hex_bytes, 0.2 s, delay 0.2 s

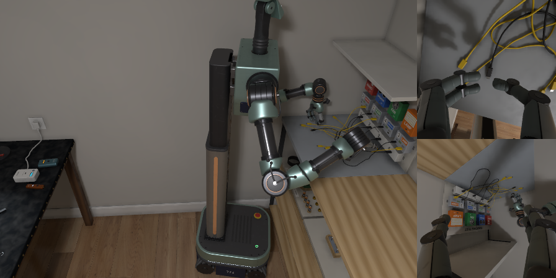R 607 810 1058, 40 58 71, -87 0 49, 126, tips 0 -75 146, 12 74 147, -12 74 147. L 611 1040 1540, 9 99 4, 35 1 -94, 18, tips 0 18 130, 12 -17 130, -12 -17 131. Base. Camera 1096, 0 60 80, 100 0 0

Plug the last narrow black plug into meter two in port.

8047FA80080080080000080080080080080080080080080080A81987E7EF7E6872DA8800800800800800800800800800800800800
